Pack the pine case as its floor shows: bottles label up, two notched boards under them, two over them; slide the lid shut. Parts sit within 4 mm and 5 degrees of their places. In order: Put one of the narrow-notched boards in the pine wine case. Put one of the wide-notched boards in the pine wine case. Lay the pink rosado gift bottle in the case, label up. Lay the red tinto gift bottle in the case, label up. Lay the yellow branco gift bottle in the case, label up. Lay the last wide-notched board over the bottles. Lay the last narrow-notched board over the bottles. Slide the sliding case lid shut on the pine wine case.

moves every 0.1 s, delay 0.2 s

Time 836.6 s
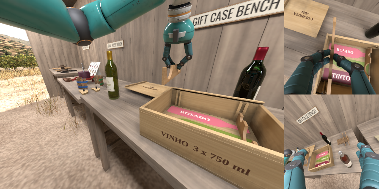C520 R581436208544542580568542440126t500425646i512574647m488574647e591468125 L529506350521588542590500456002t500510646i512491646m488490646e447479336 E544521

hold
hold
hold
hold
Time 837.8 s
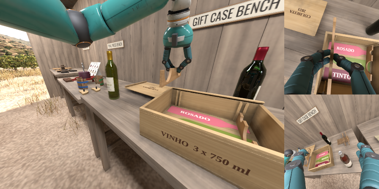C520 R581436208544542580568543440126t500425646i512574647m488574647e590468126 L529510350521590538587500452002t500510646i512491646m488490646e446480336 E544521

L500516501496505502500
L501508500498503501500
L500503500
hold
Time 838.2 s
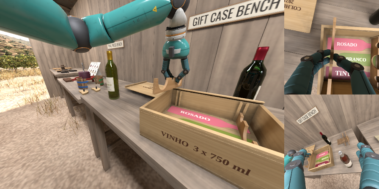C520 R581436208544542580568543440126t500425646i512574647m488574647e590468126 L529520350520594528582500443002t500510646i512491646m488490646e445484336 E544521

hold
L500503499501498501500
L501507498502497501500
L501512498502498501500
L500516499
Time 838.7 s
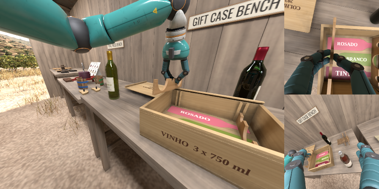C520 R581436208544542580568543440126t500425646i512574647m488574647e590468126 L529520350519594529583501444002t500510646i512491646m488490646e446484335 E544521

L500515500
L501511501
L501508501
L501506501501500499500
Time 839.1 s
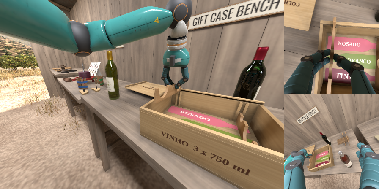C520 R581436208544542580568543440126t500425646i512574647m488574647e590468126 L529526349517594531584503445002t500510646i512491646m488490646e446487335 E544521

L501505501502500498500
L500505501503500498500
L500504501
hold
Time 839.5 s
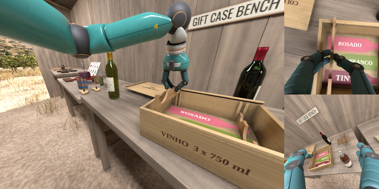C520 R581436208544542580568543440126t500425646i512574647m488574647e590468126 L530529350518593532584502445002t500510646i512491646m488490646e445489335 E544521

hold
hold
hold
L501500500500499500500
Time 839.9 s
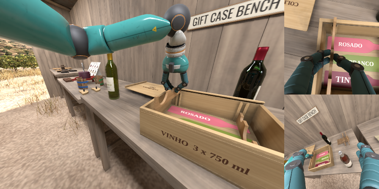C520 R581436208544542580568543440126t500425646i512574647m488574647e590468126 L530530350519592534584502445002t500510646i512491646m488490646e445489335 E544521

hold
L500503500502499498500
L500506500504499497500
L499510500505500497500
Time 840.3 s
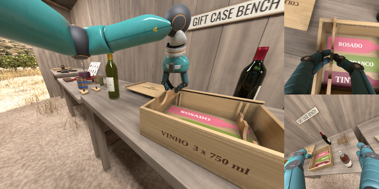C520 R581436208544542580568543440126t500425646i512574647m488574647e590468126 L530530350519592534584502446002t500510646i512491646m488490646e445489335 E544521

L500512500504500497500
L500515500
L501515501
L501509501
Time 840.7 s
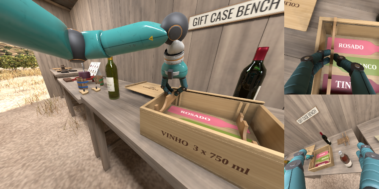C520 R581436208544542580568543440126t500425646i512574647m488574647e590468126 L530535349523589540585502447002t500510646i512491646m488490646e443492334 E544521

hold
hold
L501501500503498504500t500487494i500515493
L502502500506495509500t500489495i500513494m500508496
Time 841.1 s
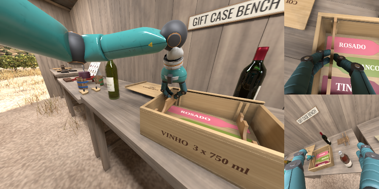C520 R581436208544542580568543440126t500425646i512574647m488574647e590468126 L530538349523589540585502447002t500510646i512491646m488490646e442494334 E544521

L503502499507493511500t500490496i500512495m500507497
L502502499508492512500t500491497i500511495m500506497
L502504499507493511500t500492497i500510495
L501507500506495508500t500493498i500510496m500506498e520497496
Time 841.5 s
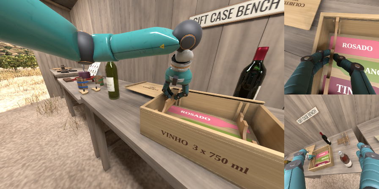C520 R581436208544542580568543440126t500425646i512574647m488574647e590468126 L530538349509587549587517454003t500511646i512491646m488489646e450493333 E544521

L500512500504498504500i500510496e511496499
L500516500502499502500i500510496e504500499
L500519501t500494498m500507497
L500518501
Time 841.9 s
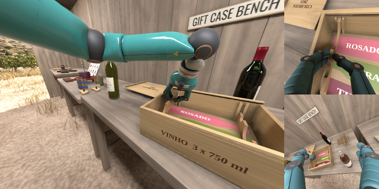C520 R582436208544542580568543440126t500425646i512574647m488574647e590468126 L530542349497583555588529461004t500510646i512490647m488489647e458492332 E544521

L500519501i500510496
L500519501
L500514500
L500509500
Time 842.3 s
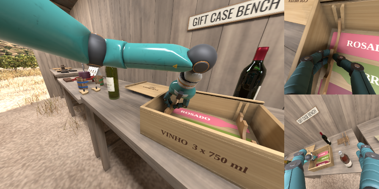C520 R581436208544542580568543440126t500425646i512574647m488574647e590468126 L530550350497583555588529462004t500511646i512490647m488489647e459495331 E544521

L500506500499500501500
L500506500
hold
hold
